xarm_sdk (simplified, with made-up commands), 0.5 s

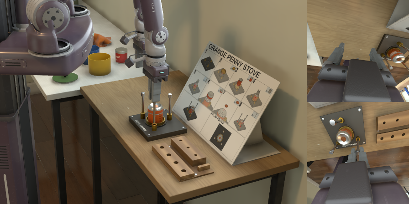R 365 -33 148, -1 0 -100, 44 -90 0, 13. L 320 235 142, 1 0 -100, 44 -90 0, 80. Base. Camera 379 -1568 877, -1 90 -44, 100 2 1
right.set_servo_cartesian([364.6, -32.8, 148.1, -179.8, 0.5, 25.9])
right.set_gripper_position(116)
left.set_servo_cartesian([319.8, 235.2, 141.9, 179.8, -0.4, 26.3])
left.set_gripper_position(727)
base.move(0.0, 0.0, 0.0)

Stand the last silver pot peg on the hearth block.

right.set_servo_cartesian([364.8, -33.0, 122.0, -179.9, 0.4, 25.9])
right.set_gripper_position(70)
left.set_servo_cartesian([320.1, 235.3, 141.7, 179.9, -0.4, 26.3])
base.move(0.1, -0.1, 0.0)
